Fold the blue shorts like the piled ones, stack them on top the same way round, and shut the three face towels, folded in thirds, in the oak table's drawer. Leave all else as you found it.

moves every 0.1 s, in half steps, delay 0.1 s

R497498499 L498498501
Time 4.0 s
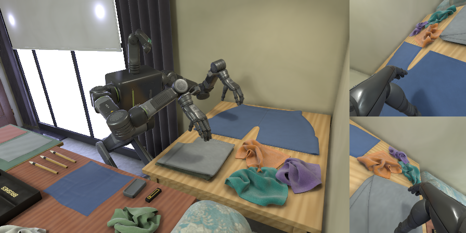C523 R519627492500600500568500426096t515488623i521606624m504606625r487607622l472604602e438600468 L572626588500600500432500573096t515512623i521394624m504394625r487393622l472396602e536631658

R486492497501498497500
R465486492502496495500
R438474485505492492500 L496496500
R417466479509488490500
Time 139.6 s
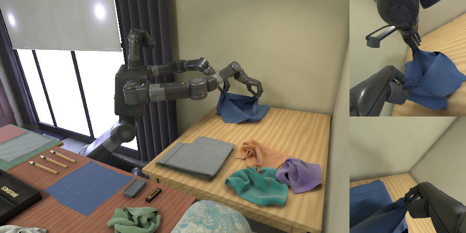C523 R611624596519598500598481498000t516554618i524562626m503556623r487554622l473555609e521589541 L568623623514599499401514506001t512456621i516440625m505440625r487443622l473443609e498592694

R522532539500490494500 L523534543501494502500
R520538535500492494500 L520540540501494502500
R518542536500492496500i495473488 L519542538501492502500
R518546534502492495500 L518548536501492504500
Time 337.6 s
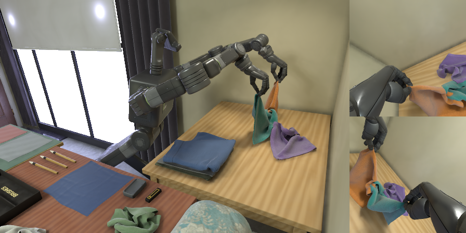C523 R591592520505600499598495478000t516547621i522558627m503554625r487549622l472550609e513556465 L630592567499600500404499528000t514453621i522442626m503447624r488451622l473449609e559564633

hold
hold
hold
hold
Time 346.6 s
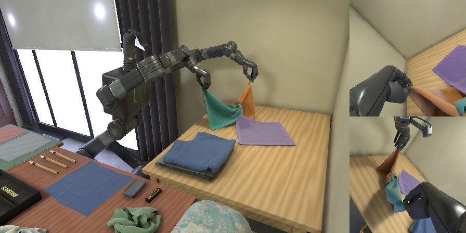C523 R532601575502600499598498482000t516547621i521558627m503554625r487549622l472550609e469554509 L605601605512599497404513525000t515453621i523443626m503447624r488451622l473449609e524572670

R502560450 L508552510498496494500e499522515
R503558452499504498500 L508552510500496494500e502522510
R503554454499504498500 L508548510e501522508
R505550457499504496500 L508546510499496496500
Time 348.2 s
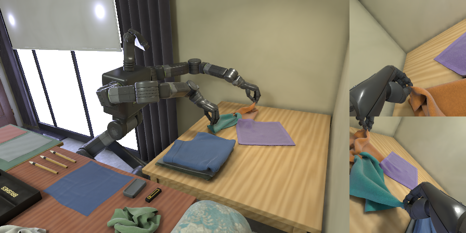C523 R540639543507600497595492471000t516547621i521558627m503554625r487549622l472550609e465575490 L615638610524597495405524519000t515453621i523443626m503447624r488451622l473449609e525589674

R514532464499504498500 L507536497
R511524474 L503526497
R505512485499502498500 L502512499499500498500
hold
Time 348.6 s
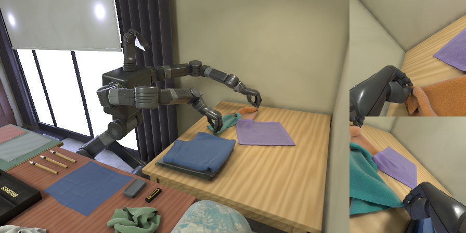C523 R543646536508600497595491469000t516547621i521558627m503554625r487549622l472550609e464579488 L617646609526596495405527518000t515453621i523443626m503447624r488451622l473449609e526592672

hold
hold
L497496499
hold
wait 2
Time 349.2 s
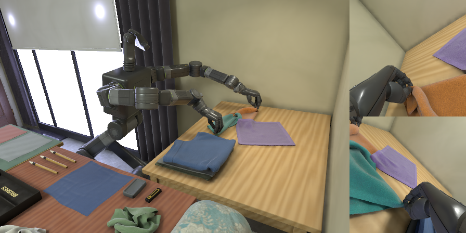C523 R543647536508600497595491469000t516547621i521558627m503554625r487549622l472550609e464580488 L617647610527596495405527518000t515453621i523443626m503447624r488451622l473449609e526593672

L497494497
hold
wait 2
L501488497i497526487
L503474497t504480489i497517492m501504498r500495501l498495501
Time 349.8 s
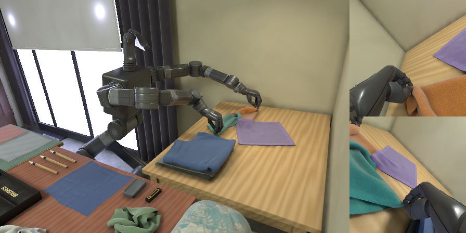C523 R543647536508600497595491469000t516547621i521558627m503554625r487549622l472550609e464580488 L617646609527596495405527518000t515453621i523443626m503447624r488451622l473449609e526593672

L500456496501500502500t502504500i498501498m501492501r499485501l498487501
L494444496502500506500t501522503i499489499m501485501r500482500l499482500
L483436496501500508500t500526503i500488499m501483501r501488499
L474434499501500508500t499524503i500488500m501487501r501491499l501492499e496464506
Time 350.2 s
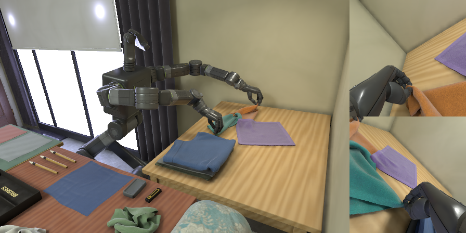C523 R544647536508600497595491469000t516547621i521558627m503554625r487549622l472550609e464580488 L618640609525597496405526518004t516458622i521439625m504439625r487438622l471437610e526590671

L468440502t500509501i500492500m500491501l501495500
L469454503501500504500t500501501
L477474502
Lt500498500i500501500m500499500
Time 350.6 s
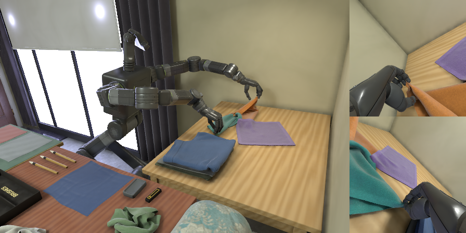C523 R543646536508600497595491469000t516547621i521558627m503554625r487549622l472550609e464580488 L612629609522598496404522518038t515479624i521426625m504426625r488429621l472427609e524584674

R499498498 Lm500501500
Li500503500m500502500
Lm500502500
Li499503500m500502500
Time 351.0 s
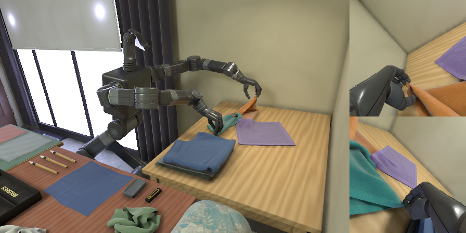C523 R544647536508600497595491469000t516547621i521558627m503554625r487549622l472550609e464580488 L611628609521598496404521518035t515477625i521427625m504427625r488429621l472427609e524584675

Lm500502500
R499498503 Li499502500 B500499500
R503498507 Lm501502500 B499497499
R508498514 Li500501500 B499494498
R511496522 B498491496
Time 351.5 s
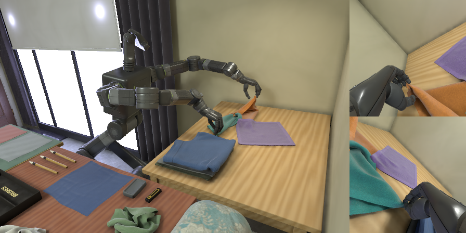C523 R544647536508600497595491469000t516547621i521558627m503554625r487549622l472550609e464580488 L611628609521598496404521518032t515477625i520430625m504429625r488429621l472427609e524584674

R515496527502498499500 B497488496
R519498531 B497486495
R519498533 B497485495
R521498537500498500500 B497485495
